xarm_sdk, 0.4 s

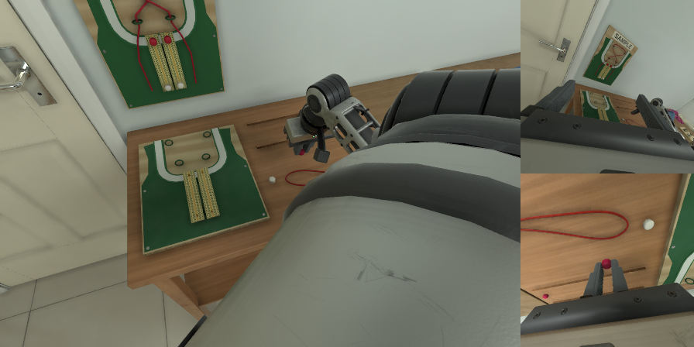R 283 -479 868, 23 -17 -96, 57 82 -1, 16. L 398 93 1147, 55 -83 -7, -78 -54 32, 110. Base. Head -52 52. Camera 87 -59 1342, 38 -48 -79, -78 -62 0
right.set_servo_cartesian([282.7, -479.5, 867.6, -179.4, 16.8, 145.3])
right.set_gripper_position(121)
left.set_servo_cartesian([398.4, 93.2, 1146.9, 102.2, -70.6, 21.9])
left.set_gripper_position(850)
base.move(0.0, 0.0, 0.0)
head.move(-51.7, 52.0)

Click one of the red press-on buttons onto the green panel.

right.set_servo_cartesian([354.0, -410.3, 866.3, -179.5, 16.9, 154.5])
right.set_gripper_position(4)
left.set_servo_cartesian([398.5, 93.3, 1146.9, 102.1, -70.6, 22.0])
base.move(-0.1, 0.0, 0.0)
head.move(-51.6, 51.9)
